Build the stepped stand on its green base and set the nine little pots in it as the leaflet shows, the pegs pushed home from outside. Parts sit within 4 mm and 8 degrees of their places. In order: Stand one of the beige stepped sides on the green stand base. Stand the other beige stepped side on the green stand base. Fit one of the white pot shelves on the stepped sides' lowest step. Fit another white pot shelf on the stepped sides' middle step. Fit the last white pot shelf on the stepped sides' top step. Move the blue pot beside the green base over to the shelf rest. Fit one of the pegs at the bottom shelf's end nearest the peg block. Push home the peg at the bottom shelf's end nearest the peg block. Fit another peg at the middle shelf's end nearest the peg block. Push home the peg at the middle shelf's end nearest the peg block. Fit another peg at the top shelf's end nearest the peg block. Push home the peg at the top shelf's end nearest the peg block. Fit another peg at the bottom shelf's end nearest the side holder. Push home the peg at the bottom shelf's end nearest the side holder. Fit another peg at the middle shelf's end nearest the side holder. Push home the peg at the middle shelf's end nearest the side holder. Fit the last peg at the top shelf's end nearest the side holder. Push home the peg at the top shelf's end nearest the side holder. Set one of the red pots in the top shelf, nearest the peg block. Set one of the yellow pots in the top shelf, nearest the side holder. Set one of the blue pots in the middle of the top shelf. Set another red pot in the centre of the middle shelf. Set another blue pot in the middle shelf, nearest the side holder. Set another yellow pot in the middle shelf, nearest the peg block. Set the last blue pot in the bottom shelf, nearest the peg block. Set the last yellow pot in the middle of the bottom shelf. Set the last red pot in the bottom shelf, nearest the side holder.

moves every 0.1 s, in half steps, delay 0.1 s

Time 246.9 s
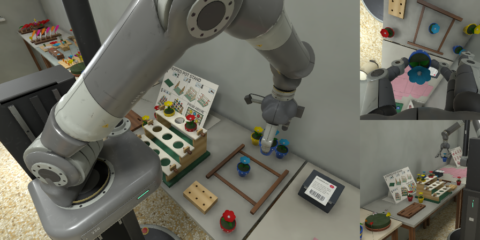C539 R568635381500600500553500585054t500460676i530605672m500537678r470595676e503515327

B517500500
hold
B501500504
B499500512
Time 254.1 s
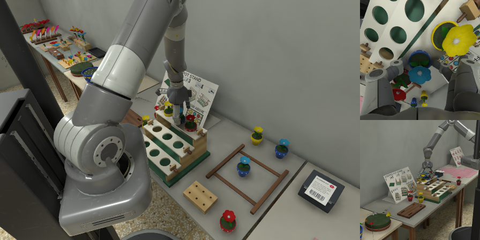C539 R488669463500600500517500599062t500456676i530604673m500541678r470597675e488524400

Ri500511493r500520488
Ri500514489r500518488
R500498500r500513490
R500496500i500509493r500509493
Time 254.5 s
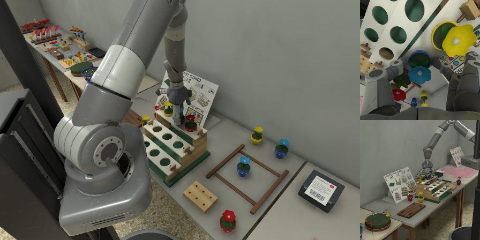C539 R488669463500600500517500599063t500455676i530616664m500542678r470616663e488524400

R500484500i500507494r500506495
R499464498
R499444498
R501434498r500501499
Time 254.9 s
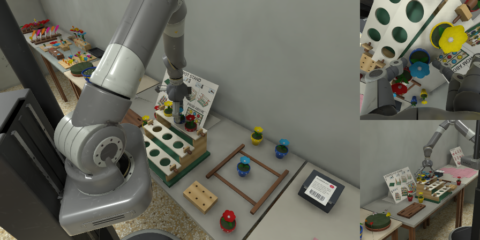C539 R488663463500600500517500599063t500455676i530624657m500542678r470624658e488521397

R495432512500494500500
R481434530500484500500
R467448553502470499500
R451472572503456497500
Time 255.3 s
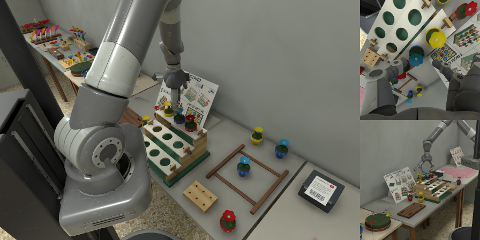C539 R485649467501600501508499600063t500455676i530625657m500542678r470624657e485515392

R444492584505448495500
R442502591504446493500
R442512589504448493500
R443526586506448492500
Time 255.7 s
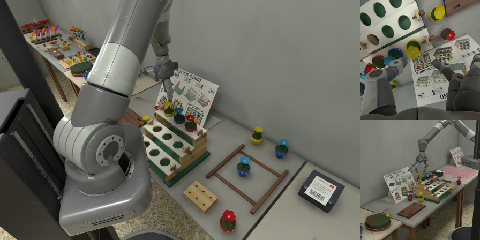C539 R473647486504600505469497595063t500455676i530625657m500542678r470624657e481520401

R448542581506450492500
R452558574504456493500
R456572566504460493500e481576557
R461582561504464493500
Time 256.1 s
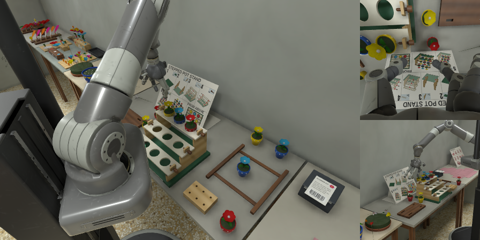C539 R462658504507599508436498577063t500455676i530625657m500542678r470624657e476534415

R468588550505470495500
R474594540505474495500
R482588532503480497500
R487572522503488497500
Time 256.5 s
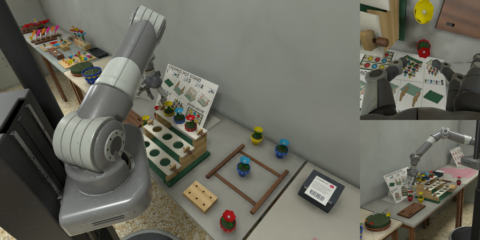C539 R454677515508599511420500561063t500455676i530625657m500542678r470624657e470553426

R495546512504494499500
R499518502
R502502499
R501500498500500500500
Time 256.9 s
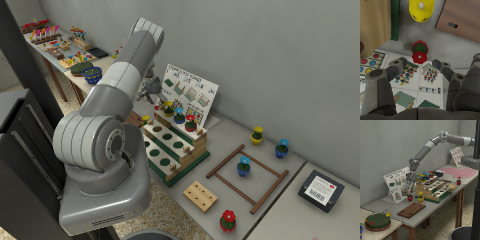C539 R453685517509599513418500557063t500455676i530625657m500542678r470624657e468562429

hold
hold
hold
R499522498t500497500m500503500
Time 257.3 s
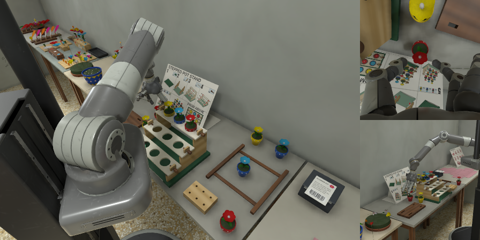C539 R453686517509599513418500557063t500455676i530625657m500542678r470624657e468562429

R500548500
R500562500
R500562500t500499500
R499552498
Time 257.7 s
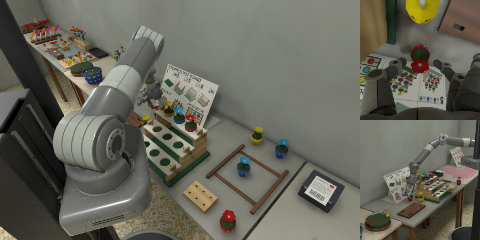C539 R453696517509599512418500557068t500453676i530625657m500544678r470624657e467568431

R502536499
R502518499
hold
hold
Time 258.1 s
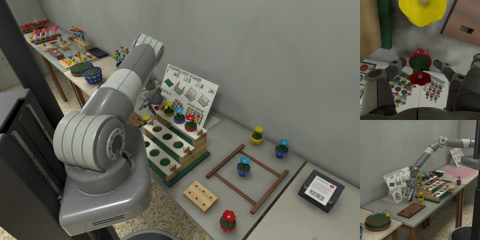C539 R453703517509599512418500557068t500453676i530625657m500545678r470624657e466575432

hold
R500500500t500504500m500496500
Rt500507500m500493500
Rt500504500i500498502m500495500r500498502
Rt500503500i500499500r500501500
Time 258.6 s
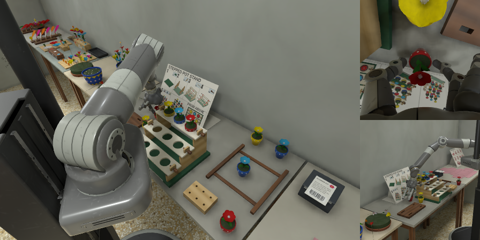C539 R453703517509599513418500557063t500456676i530625657m500542678r470624657e466574432

Rt500505500i500500499m500495500
Ri500501499
Rt500501500m500499500
Rt500502499i500499501m500495499r500499500
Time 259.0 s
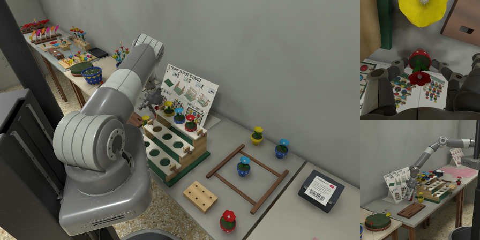C539 R453703517509599513418500557056t500459676i530624657m500538678r470624657e466574432

Rt500505499i500494505m500491498r500497502
Rt500508498i500493506m500487497r500493506
R500498500i500492506r500493506
R500494500t500509499i500492506m500488498r500494504
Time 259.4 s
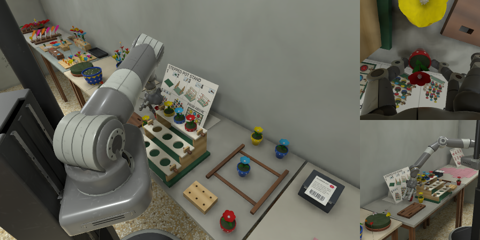C539 R453703517509599513418500557054t500459676i530620660m500537678r470617664e466574432

R500490500i500492506r500494504
R500480500i500492505r500495503
R500466500i500492505m500487497r500493504
R501440498i500492505r500493504
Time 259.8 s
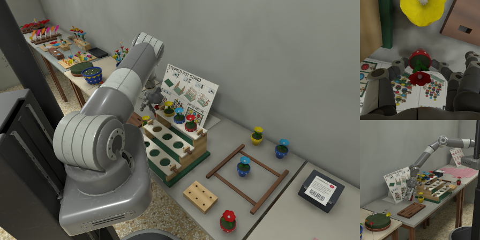C539 R453701517509599513418500557054t500460676i530611667m500538678r470610669e466573432

R502418493i500492505r500493504
R504404486500502500500i500492505r500493504e519426478
R504402478i500491504
R508402469500502500500
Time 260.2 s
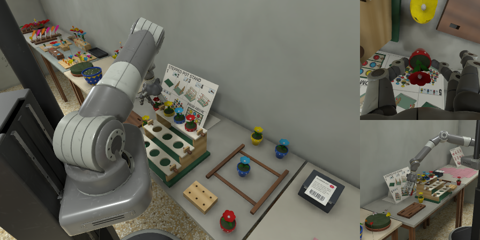C539 R454684516509599513418500557054t500460676i530602673m500537678r470602673e469559428

R510406460498504501500
R512410453498506501500
R514414446498506501500
R516420437498506501500
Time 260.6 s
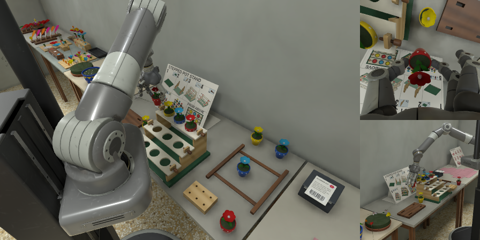C539 R456663507509599513420499560054t500460676i530595676m500537678r470599675e472540419

R518428431498506501500
R520436424498506501500
R521442419498508501500
R522448415498510499500
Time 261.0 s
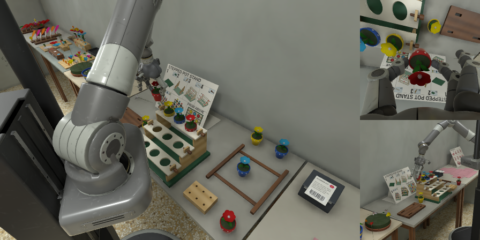C539 R460647492509599513422499563054t500460676i530595676m500537678r470599675e475522405

R521458411498510499500
R521478411498508501500
R522500415496508501500
R521528426496508501500
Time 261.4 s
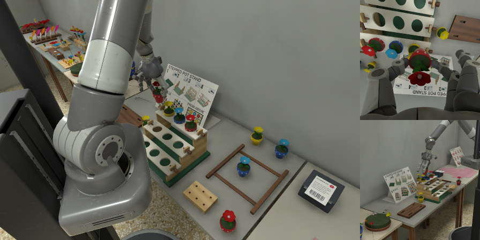C539 R464639473511599513427499568054t500460676i530595676m500537678r470599675e475508389

R518552437498506501500
R514570440498506501500e510508506
R514578440500506500500e509514518
R513582449500504500500e502520531
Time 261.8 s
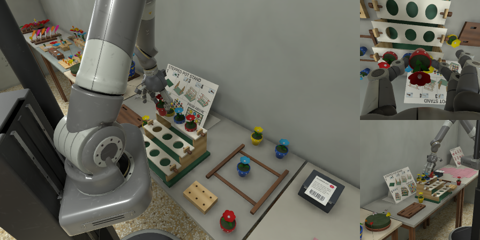C539 R468649458511599511430500572054t500460676i530595676m500537678r470599675e476507386

R509582458e495526541
R507570471499502498500e493528541
R503552482e491524534
R501528489e493512519
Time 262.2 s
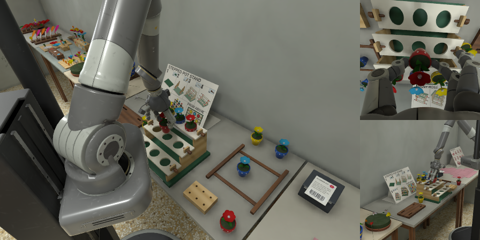C539 R471667449511599510432500573054t500460676i530595676m500537678r470599675e475512394

R499506496500500500500e497502505
Re500498500
hold
hold
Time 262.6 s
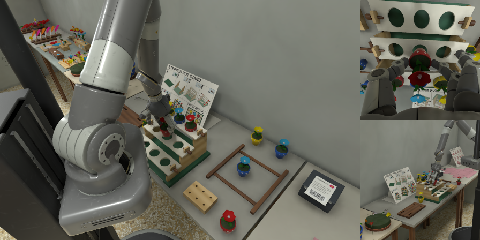C539 R471670447511599510432500574054t500460676i530595676m500537678r470599675e475514397

R500510500
R502520499
R502522499
R499522498
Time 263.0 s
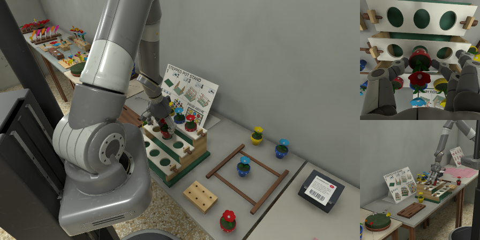C539 R471673447511599510432500574054t500460676i530595676m500537678r470599675e474515399

R499528498
R500534500
R500530500
R500518500
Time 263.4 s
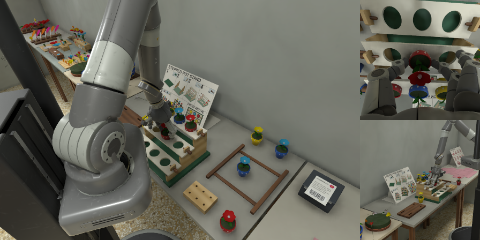C539 R471680447511599510432500574054t500460676i530595676m500537678r470599675e473519404

R500508500
hold
hold
hold
hold
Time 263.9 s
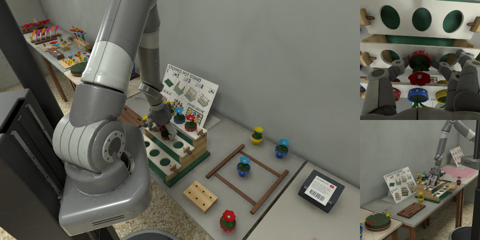C539 R471682447511599510432500574054t500460676i530595676m500537678r470599675e471521406

Rt500504499m500494499
Rt500501500m500499500
Rt500498500m500501500
Rt500497500m500502500
Rt500496500m500503500
Ri500502499m500503500r500502499
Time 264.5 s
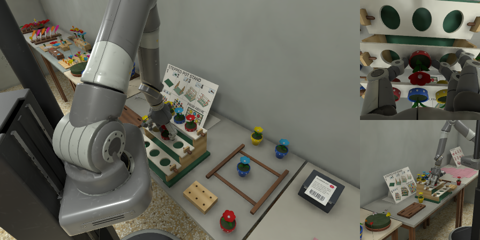C539 R471682447512599510432500574058t500459676i530595676m500539678r470599675e471521406

Ri500508496r500507496
Ri500515492r500515491
Ri500522487r500516490
Ri500518488r500514490
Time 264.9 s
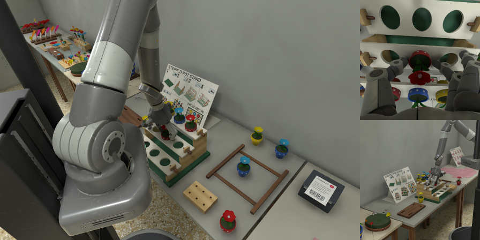C539 R471682447512599510432500574063t500456676i530605671m500542678r470608670e471521406

R500498500i500514490r500511492
R500496500i500508494r500509493
R499484498i500505496
R499466498i500502498r500503497
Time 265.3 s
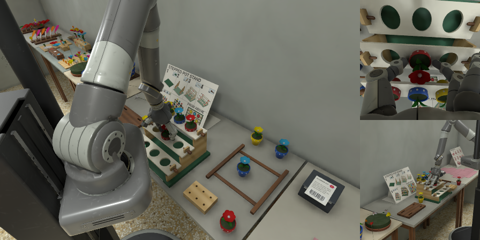C539 R471681447512599510432500574063t500456676i530623658m500542678r470623659e471521406

R500448500r500501499
R502438499r500503497
R508430498
R520424497500498500500
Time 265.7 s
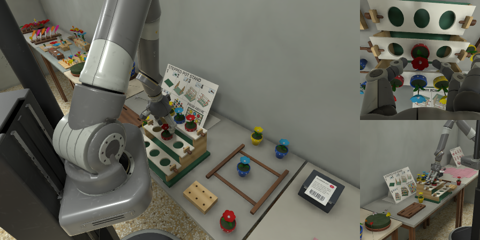C539 R471669447512599511432500574063t500456676i530624657m500542678r470622660e474514397

R543424496500494500500r500504496
R565428494499492502500
R583444492499490502500
R597466492498488501500r500504496
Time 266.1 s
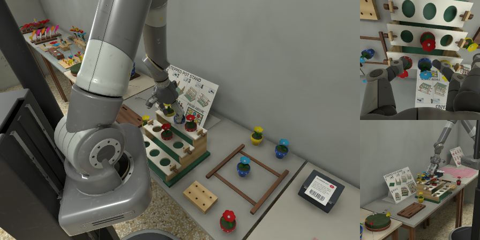C539 R482652446511599511429500570063t500456676i530624657m500542678r470622659e480505381

R604484492498488501500
R606494491500488500500
R607502489500488500500
R607506489500486500500
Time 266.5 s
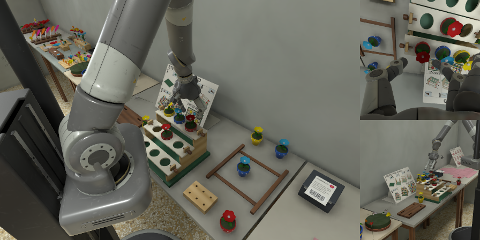C539 R505649444509599512422500563063t500456676i530624657m500542678r470622659e490506371

R605510490500486500500
R604514492500488500500
R604518492501488498500
R603522490501486498500
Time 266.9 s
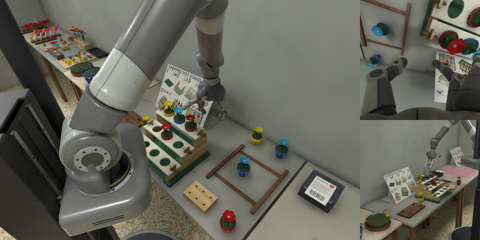C539 R528651442507599512416499554063t500456676i530624657m500542678r470622659e504513366

R601526491500488500500
R601530491500488500500
R599536491501488498500
R595540490501488498500
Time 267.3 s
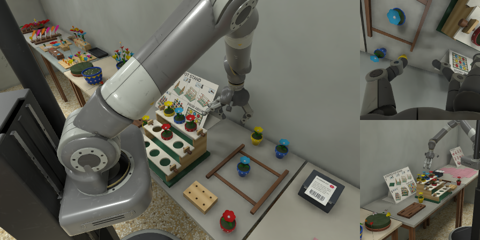C539 R551658440506599513411499545063t500456676i530624657m500542678r470622659e517524361

R595542490501488498500
R595544492501488498500
R595544490500488500500
R595544490500488500500
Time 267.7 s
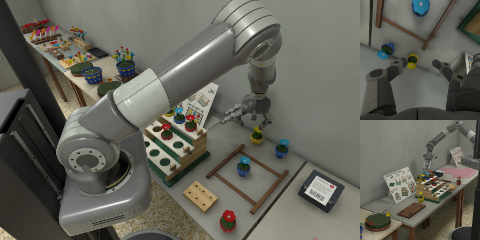C539 R573668438505599514407499537063t500456676i530624657m500542678r470622659e527538359

R595544492501490498500
R593546493501490498500
R593544491501488498500
R592542493501488498500
